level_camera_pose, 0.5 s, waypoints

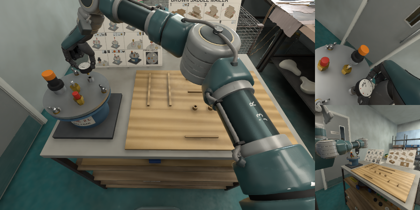R -261 323 433, -1 100 1, -100 -1 -7, 24, tips 16 20 124, 16 73 125, 6 46 63, -10 43 56, -22 42 50. Base. Head 0 52. Camera 540, 0 79 62, 100 0 0
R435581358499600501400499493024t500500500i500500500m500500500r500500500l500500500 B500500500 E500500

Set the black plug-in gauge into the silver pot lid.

R435581358499600501400499493009t500517497i502484497r500499500l501500500
